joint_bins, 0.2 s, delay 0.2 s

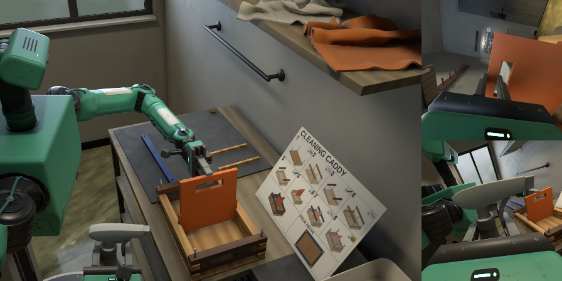R joints 73 106 -78 127 2 76 -87, 310 -321 313, -12 99 -1, 98 12 -17, 51. L joints 59 51 -73 120 -26 5 6, 541 20 217, 32 -95 5, 1 -4 -100, 22. Torso joints 565. Base. Camera 462 -944 1018, 7 82 -57, 100 -7 3

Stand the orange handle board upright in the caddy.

128 128 128 128 128 128 128 107 129 128 126 128 128 127 129 0 128 128 128 128
